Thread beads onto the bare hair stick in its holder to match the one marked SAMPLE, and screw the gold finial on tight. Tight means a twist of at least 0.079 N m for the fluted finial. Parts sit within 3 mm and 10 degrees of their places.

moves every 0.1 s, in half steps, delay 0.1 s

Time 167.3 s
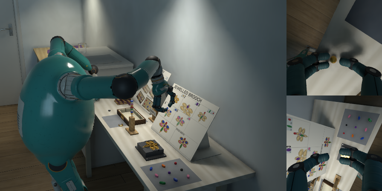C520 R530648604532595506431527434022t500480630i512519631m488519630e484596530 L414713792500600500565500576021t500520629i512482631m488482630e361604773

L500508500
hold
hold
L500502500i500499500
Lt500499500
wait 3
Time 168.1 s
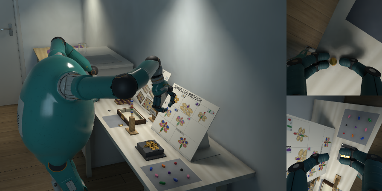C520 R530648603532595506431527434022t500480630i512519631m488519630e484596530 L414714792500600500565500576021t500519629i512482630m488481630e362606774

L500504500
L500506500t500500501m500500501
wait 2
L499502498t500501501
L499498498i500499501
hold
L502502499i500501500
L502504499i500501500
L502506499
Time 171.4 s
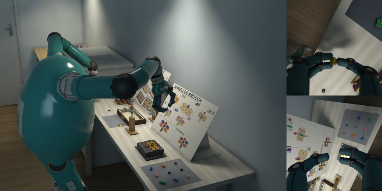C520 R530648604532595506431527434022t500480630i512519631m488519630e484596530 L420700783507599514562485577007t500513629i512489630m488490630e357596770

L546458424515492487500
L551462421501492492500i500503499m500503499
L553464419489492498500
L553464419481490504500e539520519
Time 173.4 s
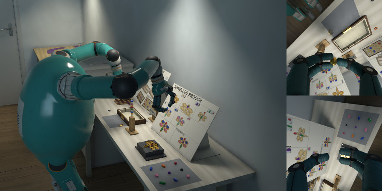C520 R530648604532595506431528434022t500480630i512519631m488519630e484595530 L475660693522597500528494596007t500514629i512490630m488490630e430609761

L552476422497494530500
L547482429500496527500
L534496445500496520500
L521508465501498512500
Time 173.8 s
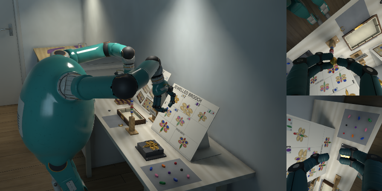C520 R530648603532595506430527434022t500480630i512519631m488519630e484596530 L484657679504600500525499597007t500514629i512490630m488490630e445607747

L511508485
L504502495500500500500
hold
L500500500
hold
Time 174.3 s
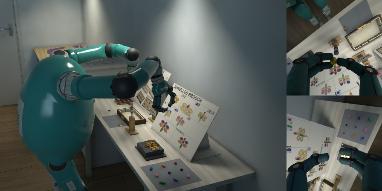C520 R530648604532595506431527434022t500480630i512519631m488519630e484596530 L486658676500600500524500597007t500514629i512490630m488490630e450608741

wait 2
L500510507
L501518514
L501520512
L501520504
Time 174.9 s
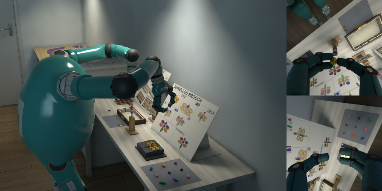C520 R530648604532595506431527434022t500480630i512519631m488519630e484596530 L486660678500600500524500597007t500514629i512490630m488490630e449610743

L500516500
L500512500
L500508500
L500508500
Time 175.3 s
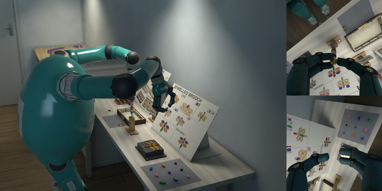C520 R530648604532595506431527434022t500480630i512519631m488519630e484596530 L486663678500600500524500597007t500514629i512490630m488490630e449611743

L500508500
L500508500
L500506500
hold
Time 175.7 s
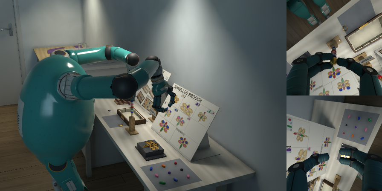C520 R530648604532595506431527434022t500480630i512519631m488519630e484596530 L486665678500600500524500597007t500514629i512490630m488491630e449612743

hold
L500502500500542500500t500497499i500503499m500503498
L500502500500584500500t500496499i500504499
L500502500500602500500i500504498m500503498
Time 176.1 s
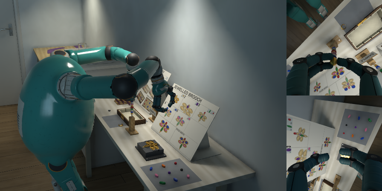C520 R530648604532595506431527434022t500480630i512519631m488519630e484596530 L486665678500600500544500590006t500513629i512490630m488491630e449612743

L502502499500604500500
L502502499500604500500t500496498i500504498
L502502499500604500500m500503499
L502502499500602500500
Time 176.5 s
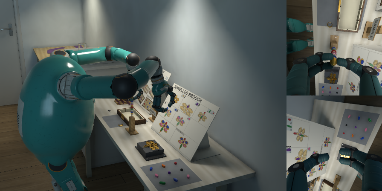C520 R530648604532595506431527434022t500480630i512519631m488519630e484596530 L486665678500600500594500535006t500513629i512490630m488491629e449613743

L500500500500602500500
L500500500499602498500
L500502500499604498500
L500502500500604500500
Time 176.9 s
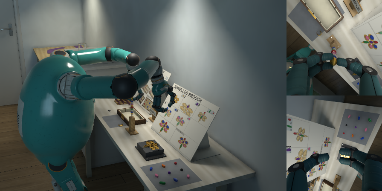C520 R530648604532595506431527434022t500480630i512519631m488519630e484596530 L486665678500600500587500451005t500513629i512490630m488491630e449614743

L500502500500602500500
L500502500500602500500
L500502500500602500500
L500500500499602498500
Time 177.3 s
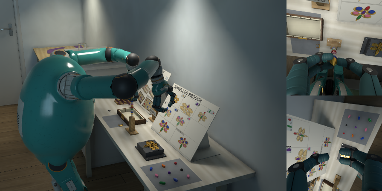C520 R530648604532595506431527434022t500480630i512519631m488519630e484596530 L486665678500600500537500407005t500513629i512490630m488491630e449614742

L500500500499600498500
L500502500500602500500
L500502500500602500500
L501502502500602500500
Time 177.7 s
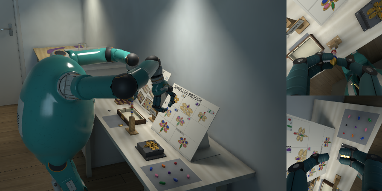C520 R530648604532595506431527434022t500480630i512519631m488519630e484596530 L486665678500600500454500411005t500513629i512490630m488491630e449615742

L501500502500602500500
L501500502500602500500
L500502500498602501500
L500502500498602501500
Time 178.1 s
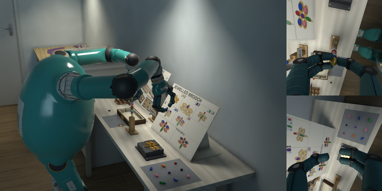C520 R530648604532595506431527434022t500480630i512519631m488519630e484596530 L485665678500600500405500468006t500513629i512490630m488491630e449615743

L501500502500602500500
L501500502499602498500
L501502502499602498500
L501502502500602500500
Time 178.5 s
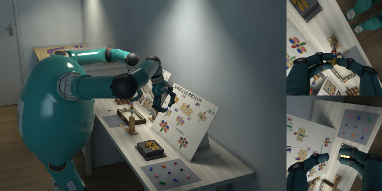C520 R530648604532595506431527434022t500480630i512519631m488519630e484596530 L486665678500600500406500534006t500513629i512490630m488491630e449616743

L501500502500596500500
L500500500500560500500
hold
hold
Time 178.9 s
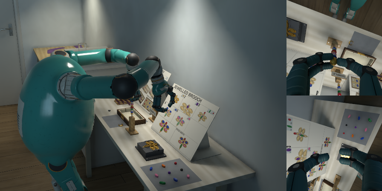C520 R530648604532595506431527434022t500480630i512519631m488519630e484596530 L486665678500600500438500578006t500513629i512490630m488491630e449616743

hold
L500502500500494500500t500498499i500502499m500502499
L500502500500482500500t500499500i500501500m500501500
L500502500500448500500t500502500i500498500m500498500
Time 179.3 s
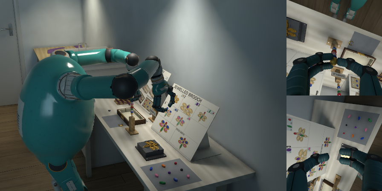C520 R530648604532595506431527434022t500480630i512519631m488519630e484596530 L486665678500600500433500575006t500514629i512490630m488491630e449616743

L500500500501412502500t500503500i500497500m500497500
L500500500501394502500t500504500i500496500m500496500
L500500500500392500500
L499500498500392500500t500501500i500497500m500497500
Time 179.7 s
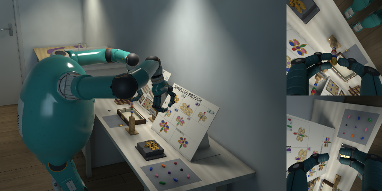C520 R530648604532595506430527434022t500480630i512519631m488519630e484596530 L486665678500600500402500521013t500517629i512487630m488488630e449616743

L500500497500390500500t500499500m500497500
L502500499500390500500
L502500499500392500500
L500500500500392500500m500499501
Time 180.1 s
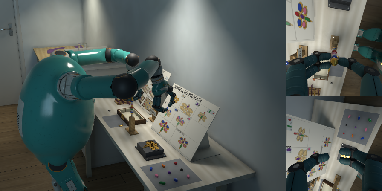C520 R530648604532595506431527434022t500480630i512519631m488519630e484596530 L486665678500600500424500435015t500517629i512485630m488485630e449615743

L500500500500392500500
L502500499501390502500
L502500499501390502500
L500500500500392500500i500500501
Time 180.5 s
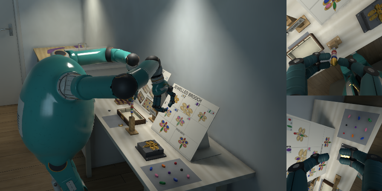C520 R530648604532595506431527434022t500480630i512519631m488519630e484596530 L486665678500600500496500400015t500517629i512485630m488484631e449615742

L501500502500392500500
L501500502500390500500
L500500500500390500500
L500500500500392500500
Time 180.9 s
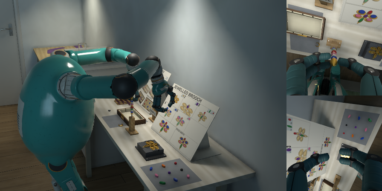C520 R530648604532595506431527434022t500480630i512519631m488519630e484596530 L486665678500600500570500429015t500517629i512485631m488484631e449614743

L501500502501392502500
L501500502501390502500
L500502500500392500500
L500502500500392500500
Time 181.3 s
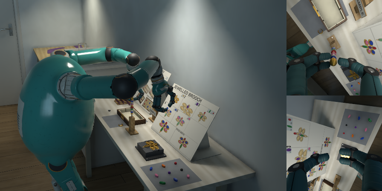C520 R530648604532595506431527434022t500480630i512519631m488519630e484596530 L486665678500600500600500493015t500517629i512485631m488484631e449614743

L498500501500392500500
L498500501500392500500e498490501
L500500500500390500500
L500500500500390500500
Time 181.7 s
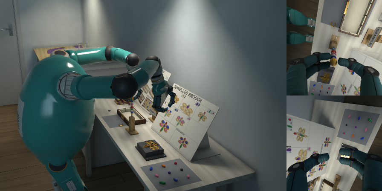C520 R530648604532595506431527434022t500480630i512519631m488519630e484596530 L486665678500600500574500567015t500517629i512485631m488484631e449613743

L500500500500390503500
L498500501498392501500
L500500500500398500500
L500500500500436500500
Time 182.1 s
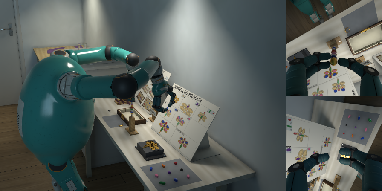C520 R530648604532595506431527434022t500480630i512519631m488519630e484596530 L486665678500600500502500600015t500517629i512485631m488484631e448612743

hold
hold
hold
L500500500500504500500t500495501i500505500m500505500
L500500500500508500500
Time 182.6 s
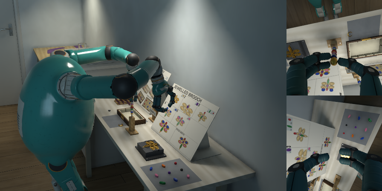C520 R530648604532595506431527434022t500480630i512519631m488519630e484596530 L486665678500600499483501599015t500517629i512485631m488484631e448612743

L500500500500512500500t500496500i500506500m500505500
L500500500500514500500t500501500i500501500m500505500
L500500500500520500500t500502499i500500499m500503500
L500500500500530500500t500498498i500502498m500501499
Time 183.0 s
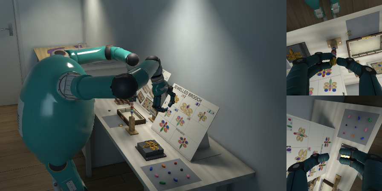C520 R530648604532595506431527434022t500480630i512519631m488519630e484596530 L486665678500600499493501600008t500514630i512488632m488490631e448612743

L500500500500560500500t500495497i500504498m500501498
L500500500500590500500
L503500500500602500500
L502498499500606500500m500502498
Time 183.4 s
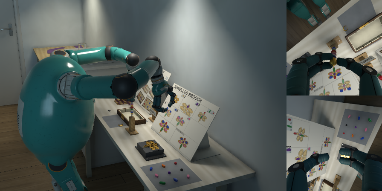C520 R530648604532595506431527434022t500480630i512519631m488519630e484596530 L486665678500600500534501594007t500513629i512489631m488490630e449612743

L502498499499606498500t500496498i500504498
L502500499499606498500m500503499
L500500500499606498500i500505498
L500498500500606500500t500496498
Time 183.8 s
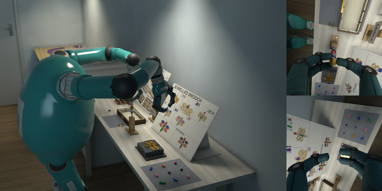C520 R530648604532595506431527434022t500480630i512519631m488519630e484596530 L486665678500600500595500532006t500512629i512489631m488490630e449614743

L500498500502606499500
L499500498499606498500
L499500498500606500500
L500500500500608500500
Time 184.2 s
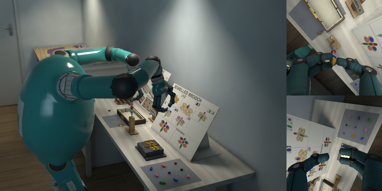C520 R530648604532595506431527434022t500480630i512519631m488519630e484596530 L486665678500600500589500455006t500512629i512489631m488490630e449614742

L500500500500608500500
L500500500499606498500
L500500500499606498500t500495498m500504498
L500500500500606500500
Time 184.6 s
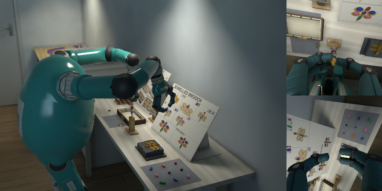C520 R530648604532595506431527434022t500480630i512519631m488519630e484596530 L486665678500600500529500404006t500512629i512490631m488490630e449615743

L500500500500606500500
L500498500500606500500
L501498502500606500500
L501500502500606500500
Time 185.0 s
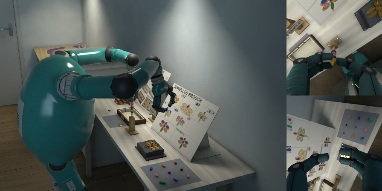C520 R530648604532595506431527434022t500480630i512519631m488519630e484596530 L486665678500600500461500408005t500512629i512490631m488490630e449615742

L501500502499606498500
L501500502499606498500
L501500502500606500500
L503500500500606500500
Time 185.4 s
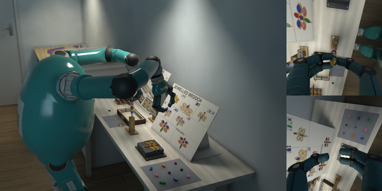C520 R530648604532595506431527434022t500480630i512519631m488519630e484596530 L485666678501600500404501473005t500512630i512490631m488491630e449615743

L503500500500606500500
L503500500500606500500
L503500500500606500500
L503500500500600500500
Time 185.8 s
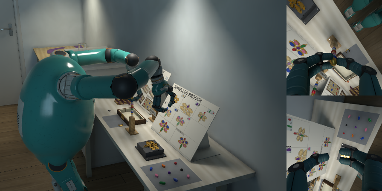C520 R530648604532595506431527434022t500480630i512519631m488519630e484596530 L486666678500600500414500551005t500512630i512490631m488491630e449616743

L500500500500562500500
L500500500500522500500
hold
hold
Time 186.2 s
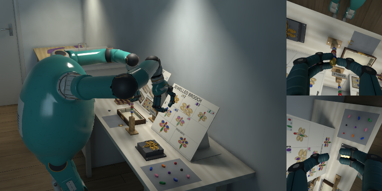C520 R530648604532595506431527434022t500480630i512519631m488519630e484596530 L486666678500600500439500579005t500512630i512490631m488491630e449616743

L500498500500494500500t500496498i500503498m500502499
L500498500500482500500t500499499i500501499m500501499
L500500500500446500500t500501500i500499500m500499500
L500500500500410500500t500502500i500498500m500498500
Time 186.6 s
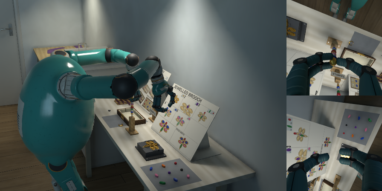C520 R530648604532595506431527434022t500480630i512519631m488519630e484596530 L486665678500600500434500575006t500513630i512490631m488490630e449616743

L500500500501394502500t500503500i500497500m500497500
L500500500500392503500t500504500i500496500m500496500
L500500497500392500500
L502500499500392500500t500501500i500497500
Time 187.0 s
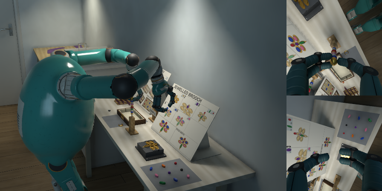C520 R530648604532595506431527434022t500480630i512519631m488519630e484596530 L486665678500600500401500511012t500516630i512487631m488487631e449616743

L499500498500390500500i500499500
L500500500500390500500m500499500
L500500500500392500500
L502500499500392500500
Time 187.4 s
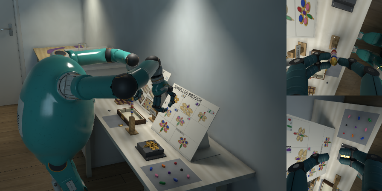C520 R530648604532595506431527434022t500480630i512519631m488519630e484596530 L486665678500600500424500435016t500517630i512484631m488485631e449615743

L502500499500390500500
L502500499501390502500
L500500500501392502500
L500500500500392500500
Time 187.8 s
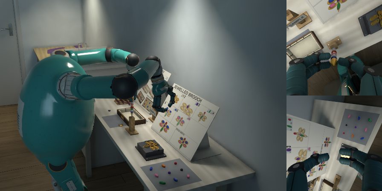C520 R530648604532595506431527434022t500480630i512519631m488519630e484596530 L486665678500600500496500400016t500517630i512484631m488485631e449615742

L501500502500390500500
L501500502500392500500
L500500500500392500500
L500500500501390502500
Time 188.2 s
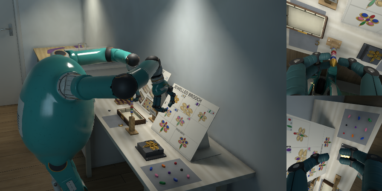C520 R530648604532595506431527434022t500480630i512519631m488519630e484596530 L486665678500600500570500428016t500517630i512484631m488485631e449615743

L501500502501390502500
L501500502500392500500
L498500501500392500500
L498500501501392502500
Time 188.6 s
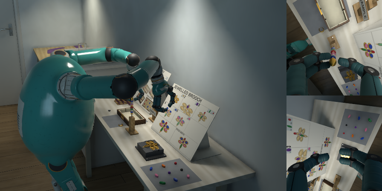C520 R530648604532595506431527434022t500480630i512519631m488519630e484596530 L486665678500600500600500502016t500517630i512484631m488485631e449614743

L500500500501392502500
L500500500500390500500
L500500500500390500500
L498500501500390500500e500490503
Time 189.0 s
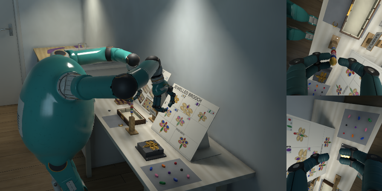C520 R530648604532595506431527434022t500480630i512519631m488519630e484596530 L486665678500600500567500575016t500517630i512484631m488485631e449613743

L500500500500390500500
L500498500500400500500
L500498500500438500500
L498500501500478500500
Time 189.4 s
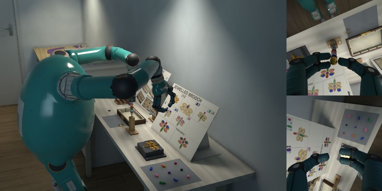C520 R530648604532595506431527434022t500480630i512519631m488519630e484596530 L486665678500600500487500599016t500517630i512484631m488485631e449612743

hold
hold
L500500500500504500500t500495500i500505500m500504500
L500500500500508500500m500505500
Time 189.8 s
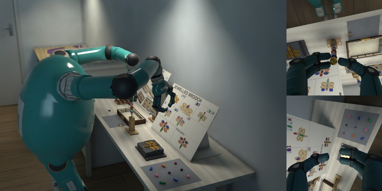C520 R530648604532595506431527434022t500480630i512519631m488519630e484596530 L486665678500600500483500599016t500517630i512484631m488485631e449612743

L500500500500512500500t500495500i500506500m500505500
L500500500500514500500t500501500i500501500m500505500
L500502500500520500500i500500499m500505500
L500502500500530500500t500499498i500503498m500501499
